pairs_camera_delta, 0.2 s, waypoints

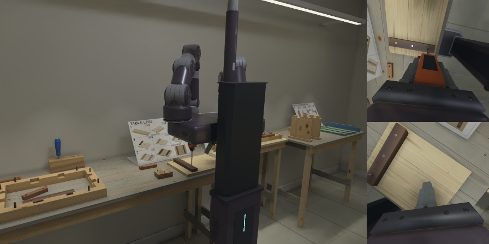R 155 195 1636, -42 87 26, 20 -18 96, 0. L 53 108 1454, -1 98 21, 55 18 -82, 46. Base. Camera 1414, 2 -98 -20

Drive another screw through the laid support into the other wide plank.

R: position x=+0 y=+0 z=+0 grip=+1 | L: position x=+0 y=+0 z=+0 grip=-10 | base forward=+0 left=+0 turn_left=+0.0
